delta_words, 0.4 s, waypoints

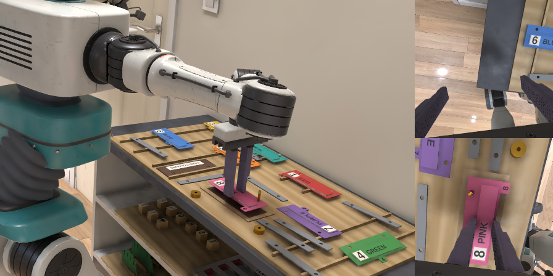R 126 555 1154, 2 100 1, -80 3 -60, 27. L -233 446 1586, 0 100 0, 79 0 -61, 128. Base. Camera 1399, 4 35 94, 99 -11 0

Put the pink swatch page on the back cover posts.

R down 10 close 8
